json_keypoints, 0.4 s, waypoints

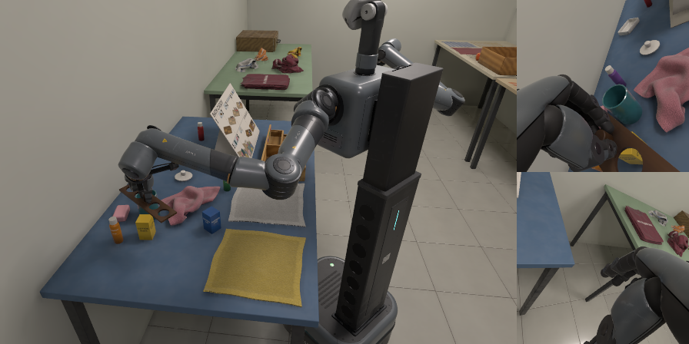R 371 -479 265, 0 0 -100, 100 0 0, 96, tips 17 -13 122, 29 106 123, 6 107 125, -18 107 121. L 269 697 189, 8 -2 -100, -98 20 -8, 8, tips 17 -35 123, 25 -58 124, 6 -61 124, -13 -42 57. Base. Camera -599 968 789, 66 -54 -52, -63 -78 -1
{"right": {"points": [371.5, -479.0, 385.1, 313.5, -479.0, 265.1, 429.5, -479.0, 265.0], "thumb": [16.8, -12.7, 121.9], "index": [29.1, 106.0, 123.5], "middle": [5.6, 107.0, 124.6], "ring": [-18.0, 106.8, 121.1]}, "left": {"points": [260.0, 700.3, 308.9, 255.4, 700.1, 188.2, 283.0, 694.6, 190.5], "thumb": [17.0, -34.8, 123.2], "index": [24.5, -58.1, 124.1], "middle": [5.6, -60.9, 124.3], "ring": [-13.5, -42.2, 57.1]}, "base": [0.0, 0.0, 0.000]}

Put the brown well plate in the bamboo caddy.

{"right": {"points": [371.7, -479.4, 384.7, 313.7, -479.3, 264.7, 429.7, -479.3, 264.7]}, "left": {"points": [350.3, 580.2, 319.7, 360.0, 574.3, 199.8, 376.5, 563.5, 203.4], "thumb": [18.9, -52.1, 117.0], "index": [23.6, -51.0, 121.7], "middle": [5.6, -52.3, 120.7], "ring": [-13.2, -41.4, 57.5]}, "base": [0.3, 0.0, 0.000]}
